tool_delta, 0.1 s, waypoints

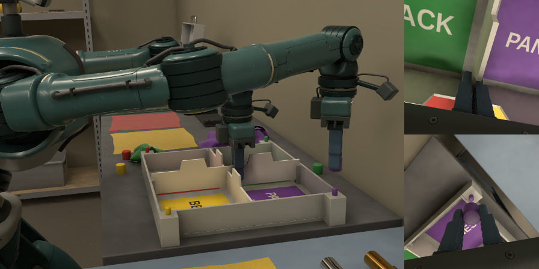R 233 276 843, 0 100 1, -32 1 -95, 23. L 66 355 1008, -1 100 1, 20 1 -98, 3. Base. Camera 401, -1 25 97, 100 4 0

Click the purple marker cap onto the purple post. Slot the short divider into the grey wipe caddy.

R500500500499501499477 L500501506500500501498 B500500500
